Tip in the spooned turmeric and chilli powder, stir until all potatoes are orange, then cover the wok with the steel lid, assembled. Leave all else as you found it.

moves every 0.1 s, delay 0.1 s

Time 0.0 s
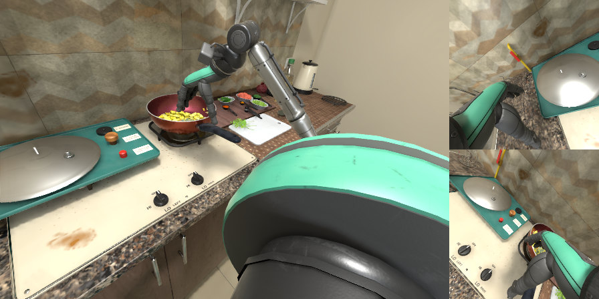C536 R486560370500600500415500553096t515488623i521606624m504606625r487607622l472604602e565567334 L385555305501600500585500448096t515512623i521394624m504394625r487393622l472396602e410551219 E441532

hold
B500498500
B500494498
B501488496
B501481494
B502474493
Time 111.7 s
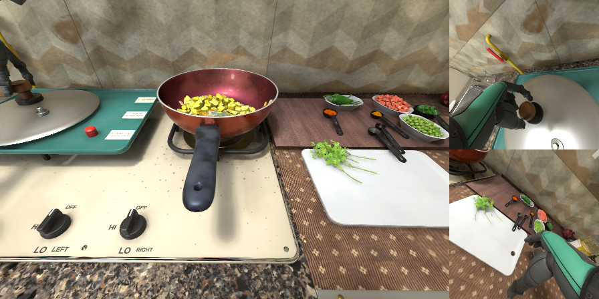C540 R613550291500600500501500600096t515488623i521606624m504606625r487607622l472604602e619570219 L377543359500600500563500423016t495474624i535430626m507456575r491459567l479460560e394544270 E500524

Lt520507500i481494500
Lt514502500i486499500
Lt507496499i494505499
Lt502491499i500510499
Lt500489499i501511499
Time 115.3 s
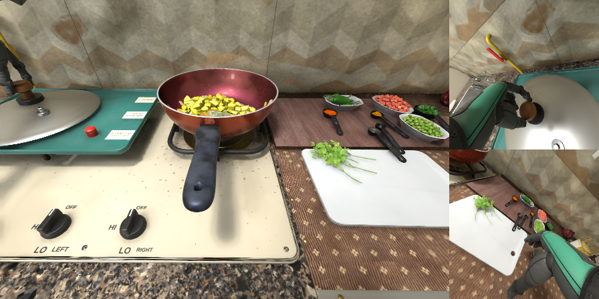C540 R613550291500600500501500600096t515488623i521606624m504606625r487607622l472604602e619570219 L377543359500600500564500423012t497472625i533433625m507456575r491459567l479460560e395544270 E500524

Lt501505500i500495500
Lt509508500i491492500
Lt517509500i483492500
Lt519507500i481494500
Lt513501500i488500500
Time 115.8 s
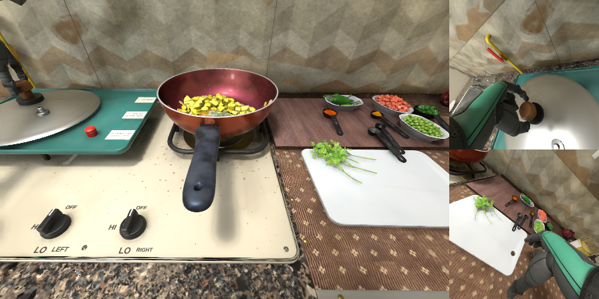C540 R613550291500600500501500600096t515488623i521606624m504606625r487607622l472604602e619570219 L377543359500600500563500423026t508481625i522423626m507456575r491459567l479460560e394544270 E500524

Lt506494500i496506500
Lt501489499i500511499
Lt500489499i501511499
Lt498491499
hold
Lt497491498i502508498
Li503508498
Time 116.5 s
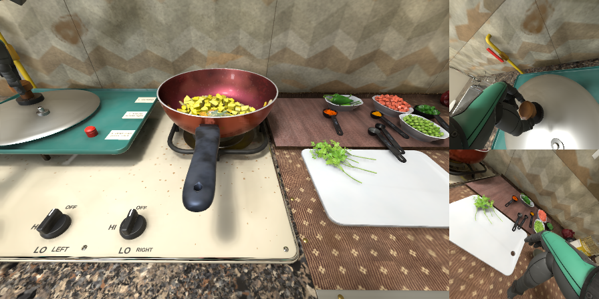C540 R613550291500600500501500600096t515488623i521606624m504606625r487607622l472604602e619570219 L377543359500600500563500423021t516478625i514428626m507456575r491459567l479460560e394544270 E500524

Lt497491498i504508498
Lt496491498
L500500500500500500500t495491499i503509499
Li502508499
Li502508499
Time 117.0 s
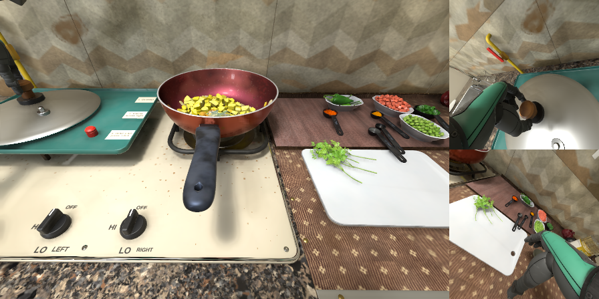C540 R613550291500600500501500600096t515488623i521606624m504606625r487607622l472604602e619570219 L377543359500600500564500423020t511476625i518428625m507456575r491459567l479460560e395544270 E500524

Lt500503500i502497500
Lt499506500i502495500
Li501495500
Lt502504500i498497500
Lt505502500i494498500
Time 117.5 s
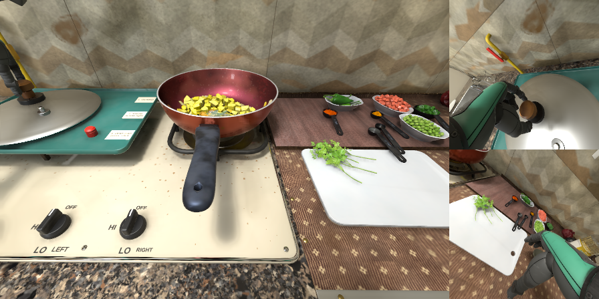C540 R613550291500600500501500600096t515488623i521606624m504606625r487607622l472604602e619570219 L377543359500600500564500423027t509481625i521423626m507456575r491459567l479460560e395544270 E500524

Lt507501500i493499500
Lt506499500i496501500
Lt503495500i499505500
Lt501490499i501510499
Lt500488499i501512499
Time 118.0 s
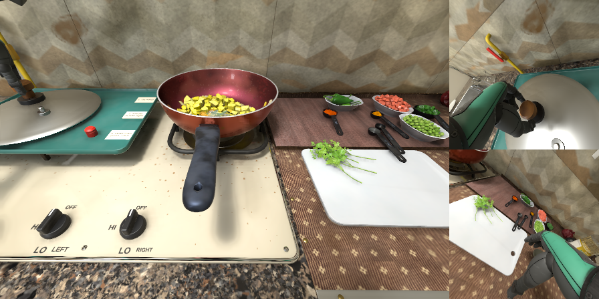C540 R613550291500600500501500600096t515488623i521606624m504606625r487607622l472604602e619570219 L377543359500600500564500423025t517480625i514425626m507456575r491459567l479460560e395544270 E500524

Lt498491498
hold
Lt498492498
hold
Lt499492499i502508499
Lt499492499
Lt499492499
hold
Li501507498
Lt501493499i501506499
Lt501499499i500500499
Lt501505500i500495500
Li500494500
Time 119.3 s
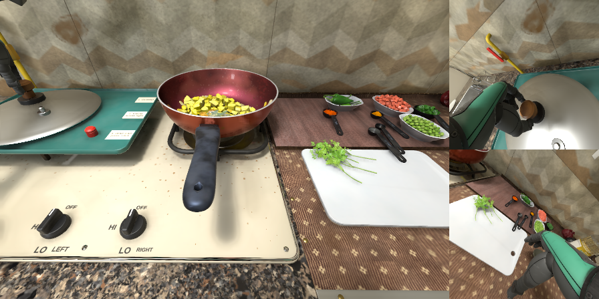C540 R613550291500600500501500600096t515488623i521606624m504606625r487607622l472604602e619570219 L377543359500600500564500423022t514478624i515427625m507456575r491459567l479460560e394544270 E500524

hold
Lt500502500
hold
Lt500501500
hold
Lt500501500i499501500m499501499r500501499l500501500
hold
Li500501500
L502498500
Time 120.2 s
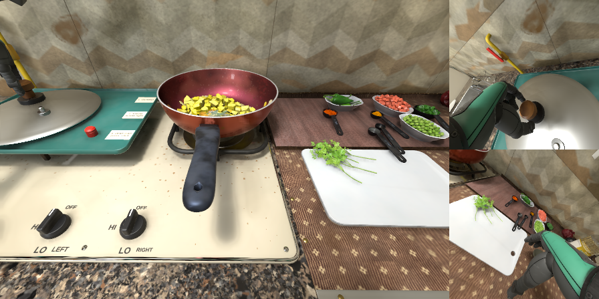C540 R613550291500600500501500600096t515488623i521606624m504606625r487607622l472604602e619570219 L377543359500600500564500423029t515483625i515423626m506456575r491460566l478461560e395544270 E500524

L504497501
hold
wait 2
Lt500496500i500504500
Lt500495500i500505500
Lt500495500i500506500
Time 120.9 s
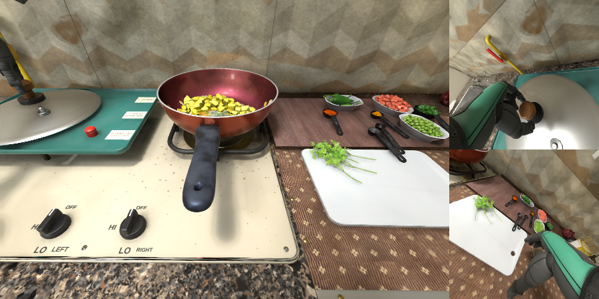C540 R613550291500600500501500600096t515488623i521606624m504606625r487607622l472604602e619570219 L378542359500600500564500423028t515483625i515424626m506457574r491460566l478461560e395543271 E500524

Lt500495500i500501500
Lt500495500
Lt500497499i500506499
Lt501489497i501515497m500500498r499500498l500500498
Lt502482495i503523494m501500497r500500497l501500497
Lt502480495i503524494m501500497r500500497
Lt502479495m500500497r500500497l501499497
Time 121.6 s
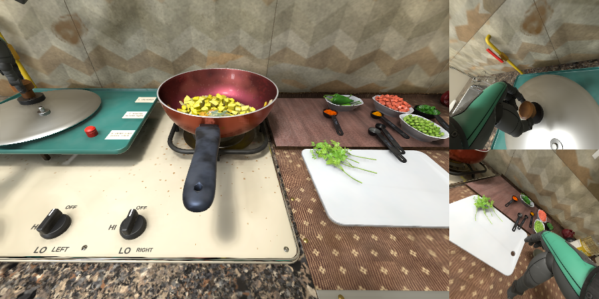C540 R613550291500600500501500600096t515488623i521606624m504606625r487607622l472604602e619570219 L378542359500600500564500423020t515477624i516428625m506457572r490460564l479461558e395543271 E500524

Lt501479494m500500497r500500497
Lm500500497r500500497l500500498
Lm500500497r500500497l500500498
hold
L500501500m500500497r500499497l500499498
L500503500
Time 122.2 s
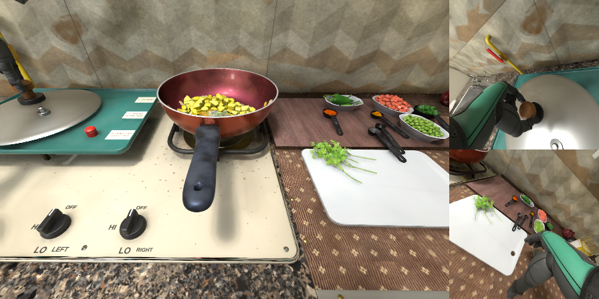C540 R613550291500600500501500600096t515488623i521606624m504606625r487607622l472604602e619570219 L378542359500600500564500423020t515477624i515428626m506457567r490460559l479460554e395543271 E500524

hold
Lm500499498r499499499l500499498
L500502500499504500500
L500502500499508500500
L499502500500510500500m500499499r500498499
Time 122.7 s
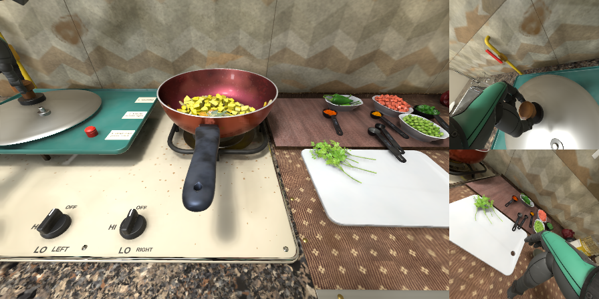C540 R613550291500600500501500600096t515488623i521606624m504606625r487607622l472604602e619570219 L378543359500600500561500421020t515477624i515428626m507456563r490459557l478458551e395544271 E500524

L500502500500510500500
L500503500500510500500
L500503500499510499500
L499502500499510499500
L500502500500510500500t498480495
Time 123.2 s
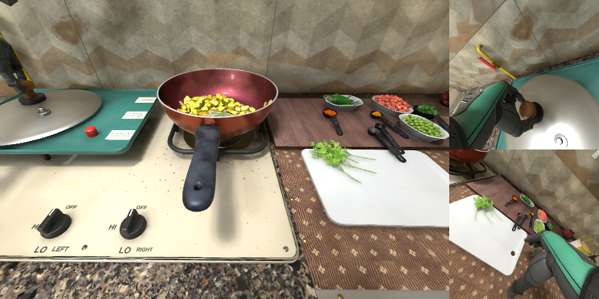C540 R613550291500600500501500600096t515488623i521606624m504606625r487607622l472604602e619570219 L378543359500600500547500412020t517477624i514428626m506455563r490457556l478458551e393544270 E500524

hold
L500503500500503500500
Lt497479494
hold
L500503500499501500500
L500504500499504500500t496479494i504523493
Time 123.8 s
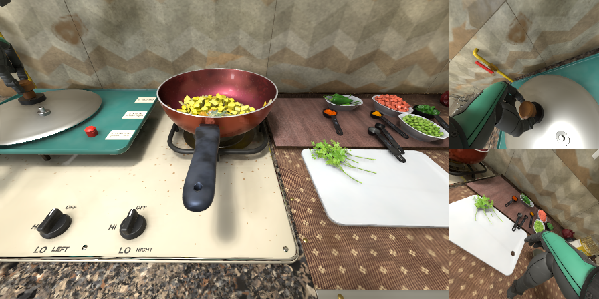C540 R613550291500600500501500600096t515488623i521606624m504606625r487607622l472604602e619570219 L378543359500600501541501409020t517477624i514428625m506455563r490457556l478458551e393544269 E500524

L500504500499507500500
L500504500499509500500
L500504500499509500500
L501504500500509499500
L501504500500508499500
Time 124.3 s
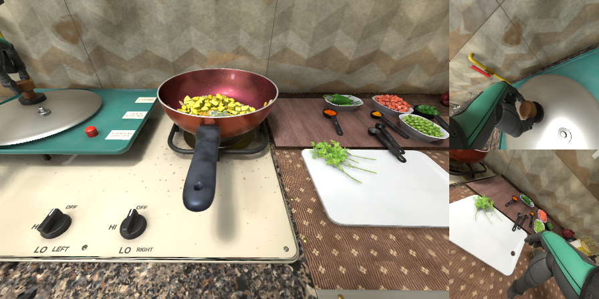C540 R613550291500600500501500600096t515488623i521606624m504606625r487607622l472604602e619570219 L378543359500600500531501405020t515476624i515429625m506455563r490457556l478458551e392544268 E500524

L501504500499506500500
hold
hold
L501505500499505499500
L501506500499508499500
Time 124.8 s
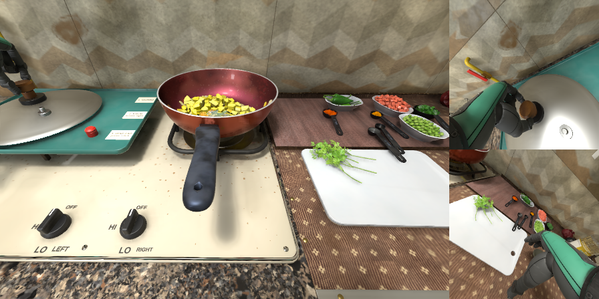C540 R613550291500600500501500600096t515488623i521606624m504606625r487607622l472604602e619570219 L378543359500600501524501403020t515476624i514429625m506455563r490457556l478458551e392544268 E500524

L501506500499510500500
L501506500499511500500
L501506501499511500500t497480495
L501505501499511499500
L502505500
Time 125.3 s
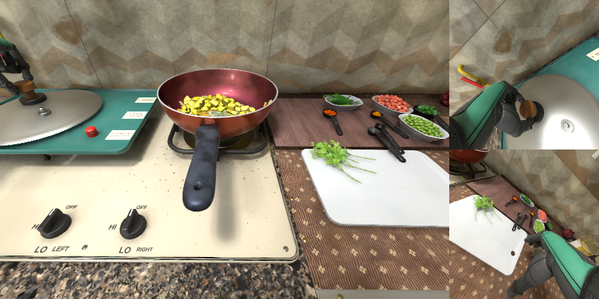C540 R613550291500600500501500600096t515488623i521606624m504606625r487607622l472604602e619570219 L378543359500600501509501400020t515476624i514429625m506455563r490457556l478458551e392544268 E500524

hold
L501504500
Lt508484496i502514496
Lt505493498i500505500
Lt503511504i497487505m500502512r500503510l501503509
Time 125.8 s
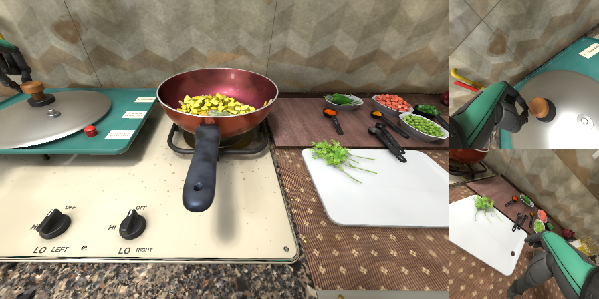C540 R613550291500600500501500600096t515488623i521606624m504606625r487607622l472604602e619569219 L378544359501600501503501400000t512459620i518449620m507455562r490457556l478458551e392544268 E500524

Lt502507504i498491505
Lt501503503i499495503
Lt500497501
Lt500495500i500504500r500500501
Lt500495500i500504500
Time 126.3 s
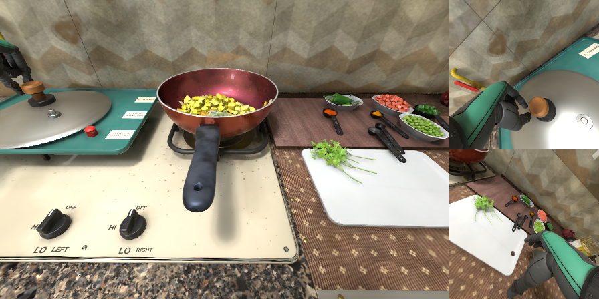C540 R613550291500600500501500600096t515488623i521606624m504606625r487607622l472604602e619570219 L378544359501600500503500400000t515464624i516441625m507457574r490460566l479461560e392544268 E500524

Lt500496500i500504500
Lt500497500i500502501
Lt500503501i500497502m499500503
Lt499519503i501480503m499498518
Lt500532503i503466501m498478540
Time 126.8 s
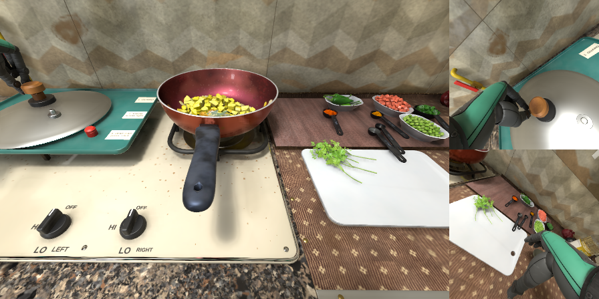C540 R613550291500600500501500600096t515488623i521606624m504606625r487607622l472604602e619570219 L378544359501600500503500400000t515459625i516443627m506457575r490460566l479461560e392544268 E500524

Lt501538500i504463498m500453545
Lt501534496i506470495m501442528
Lt500523495i505483496
Lm501481500
hold
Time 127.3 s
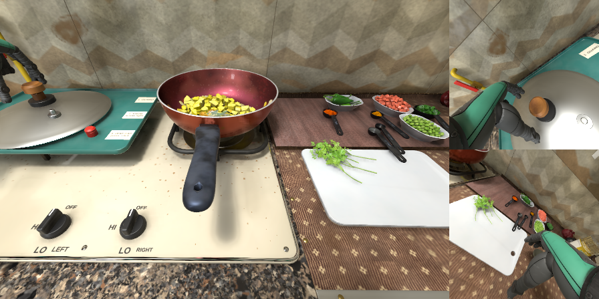C540 R613550291500600500501500600096t515488623i521606624m504606625r487607622l472604602e619570219 L378544359501600500503500400095t515508624i522397625m506399626r490460566l479461560e392544268 E500524

hold
hold
Lt500497501i500501501
L501500499500497501500t500488502i500510501m500506500
L503499499500494501500t500483501i500515501m500511499
L505499499500489500500t500486501m500511500
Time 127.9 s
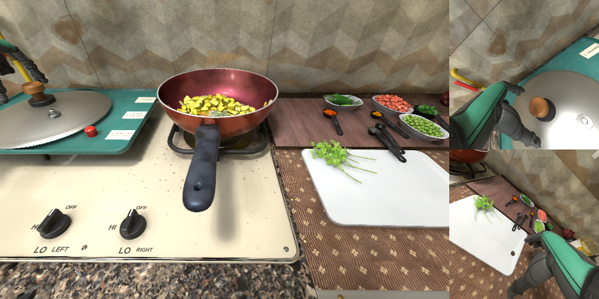C540 R613550291500600500501500600096t515488623i521606624m504606625r487607622l472604602e619570219 L378544359500600501505501400096t515508624i523398625m506396626r490460566l479461560e392544268 E500524

L507498498500485500500t500490500i500509500m500512500
L509498498500480500500i500505500m500512500
L510497497500477500500i500505500m500505500
L511497497499475500500i500499500
L511497497499476501500t500494500i500502500m500502500r500500499l500500499
